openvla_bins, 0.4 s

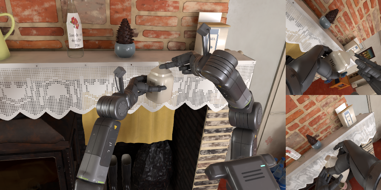R 91 -110 770, -80 7 60, 53 -38 76, 52, tips 15 2 124, 15 93 126, 7 44 74, -10 41 65, -22 39 58. L 50 -42 807, 92 -12 39, 40 40 -82, 72, tips 15 -6 125, 21 -92 126, 4 -92 126, -13 -92 122, -27 -88 110. Camera 1968, 4 -90 -44

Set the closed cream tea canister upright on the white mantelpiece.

144 135 135 129 84 127 189 128 122 127 128 134 127 128 128 128 128 128 129 128 128 128 129 128 127 128 128 128 152 129 129 128 129 128 128 128 128 128 127 128 128 128 128 128
